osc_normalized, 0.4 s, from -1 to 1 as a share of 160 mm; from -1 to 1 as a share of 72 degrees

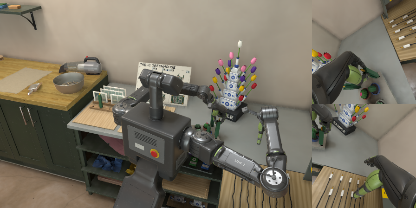R 333 -419 254, 0 0 -100, 100 0 0, 96, tips 15 -12 123, 21 106 124, 4 106 125, -13 107 122, -28 104 102. L 463 -157 159, 0 0 -100, -57 82 0, 6, tips 16 -32 124, 16 -61 125, 6 -45 63, -10 -43 56, -22 -42 51. Base. Camera -782 -531 1065, 71 47 -53, 54 -84 -1

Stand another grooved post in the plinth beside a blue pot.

[0.000, 0.000, 0.000, 0.000, 0.000, 0.000, -1.00, 0.000, 0.000, 0.000, 0.000, 0.000, 0.000, 0.000, 0.000, 0.000, 0.000, 0.000, 0.000, 0.000, 0.000, 0.000, -0.006, 0.001, -0.020, -0.007, 0.014, 0.000, 1.00, 0.000, 0.000, 0.000, 0.000, 0.000, 0.000, 0.000, 0.000, 0.000, 0.000, 0.000, 0.000, 0.000, 0.000, 0.000, 0.000, 0.000, 0.000]
